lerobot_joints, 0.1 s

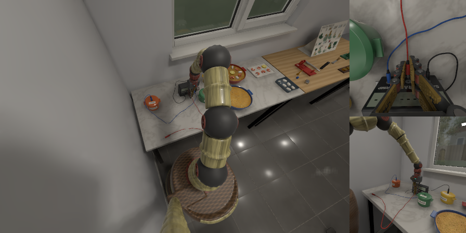R joints 23 35 24 79 0 42 -20, 637 -253 48, 0 -1 -100, 3 100 -1, 9. Torso joints 273. Camera 41 162 888, 46 -20 -86, -39 -92 0
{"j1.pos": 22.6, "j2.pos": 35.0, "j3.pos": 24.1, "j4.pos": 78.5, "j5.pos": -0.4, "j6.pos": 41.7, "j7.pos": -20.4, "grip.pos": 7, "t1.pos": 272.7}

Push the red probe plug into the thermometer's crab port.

{"j1.pos": 22.4, "j2.pos": 36.6, "j3.pos": 23.4, "j4.pos": 76.7, "j5.pos": -0.3, "j6.pos": 43.1, "j7.pos": -20.3, "grip.pos": 0, "t1.pos": 272.7}
